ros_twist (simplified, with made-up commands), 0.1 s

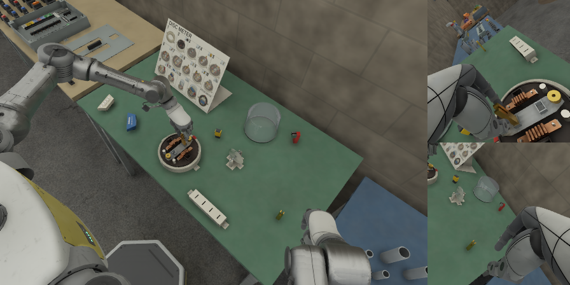R 529 -434 308, 0 0 -100, 86 52 0, 10, tips 15 32 134, 17 70 136, 7 46 80, -11 44 71. L 599 152 111, 0 -4 -100, -3 100 -4, 12, tips 15 -31 134, 16 -71 135, 7 -48 74, -11 -43 67. Base. Camera 229 -372 1044, 39 36 -84, 68 -73 1

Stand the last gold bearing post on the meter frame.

right_twist: {linear: {x: 0.093, y: 0.065, z: -0.143}, angular: {x: 0.01, y: 0.01, z: 0.88}}
right_gripper: {position: 0.011}
right_thumb: {thumb_x: 0.000, thumb_y: 0.000, thumb_z: 0.000}
right_index: {index_x: 0.000, index_y: 0.000, index_z: 0.000}
right_middle: {middle_x: 0.000, middle_y: 0.000, middle_z: 0.000}
right_ring: {ring_x: 0.000, ring_y: 0.000, ring_z: 0.000}
left_twist: {linear: {x: 0.001, y: -0.001, z: 0.100}, angular: {x: 0.00, y: 0.00, z: 0.00}}
left_gripper: {position: 0.012}
left_thumb: {thumb_x: 0.000, thumb_y: 0.000, thumb_z: 0.000}
left_index: {index_x: 0.000, index_y: 0.000, index_z: 0.000}
left_middle: {middle_x: -0.005, middle_y: -0.011, middle_z: 0.019}
left_ring: {ring_x: 0.000, ring_y: 0.000, ring_z: 0.000}
cmd_vel: {linear: {x: 0.000, y: 0.000}, angular: {z: 0.00}}
